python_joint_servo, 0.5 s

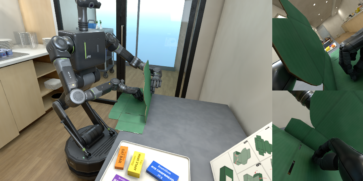R joints 38 15 -82 103 -31 -67 79, 439 89 13, 53 18 -83, 79 25 56, 0, tips 16 50 122, 24 53 126, 8 53 126, -9 40 63, -21 39 57. L joints 35 42 -40 84 125 -47 -79, 511 126 87, 23 -62 -75, -26 70 -66, 0, tips 15 -42 124, 23 -49 125, 6 -49 125, -10 -41 61, -22 -41 55. Torso joints 298. Base. Camera 894 -779 557, -45 78 -43, 85 52 5
right.servo_j([0.656, 0.254, -1.440, 1.793, -0.542, -1.175, 1.376])
right.gripper.move(0.000)
right.move_thumb(0.016, 0.050, 0.122)
right.move_index(0.024, 0.053, 0.126)
right.move_middle(0.008, 0.053, 0.126)
right.move_ring(-0.009, 0.040, 0.063)
right.move_little(-0.021, 0.039, 0.057)
left.servo_j([0.616, 0.736, -0.693, 1.474, 2.190, -0.822, -1.376])
left.gripper.move(0.000)
left.move_thumb(0.015, -0.042, 0.124)
left.move_index(0.023, -0.049, 0.125)
left.move_middle(0.006, -0.049, 0.125)
left.move_ring(-0.010, -0.041, 0.061)
left.move_little(-0.022, -0.041, 0.055)
torso.move(0.298)
base.move(0.000, 0.000, 0.000)

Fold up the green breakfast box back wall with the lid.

right.servo_j([0.587, 0.260, -1.515, 1.679, -0.950, -1.130, 1.637])
right.gripper.move(0.001)
right.move_thumb(0.016, 0.054, 0.121)
right.move_index(0.023, 0.048, 0.123)
right.move_middle(0.006, 0.046, 0.123)
right.move_ring(-0.010, 0.041, 0.059)
right.move_little(-0.021, 0.041, 0.054)
left.servo_j([0.600, 0.801, -0.750, 1.608, 2.107, -0.728, -1.257])
left.move_thumb(0.019, -0.072, 0.109)
left.move_index(0.019, -0.034, 0.118)
left.move_middle(0.005, -0.036, 0.116)
left.move_ring(-0.011, -0.043, 0.057)
left.move_little(-0.022, -0.042, 0.051)
